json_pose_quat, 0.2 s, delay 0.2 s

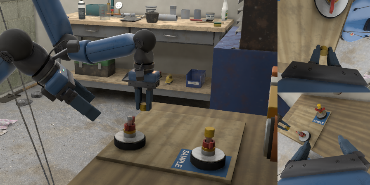R 478 -273 1018, 63 35 -69, 44 -89 -5, 94. L 534 89 891, 0 1 -100, -99 13 0, 26. Camera 781 -1081 1331, -21 93 -31, 98 22 0
{"right": {"position": [0.478, -0.273, 1.018], "rotation": [0.111, -0.898, -0.201, -0.375], "gripper": 0.094}, "left": {"position": [0.534, 0.089, 0.891], "rotation": [0.001, -0.660, 0.751, 0.003], "gripper": 0.026}}

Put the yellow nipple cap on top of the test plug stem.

{"left": {"position": [0.526, -0.003, 0.926], "rotation": [0.001, -0.851, 0.525, 0.001], "gripper": 0.000}}
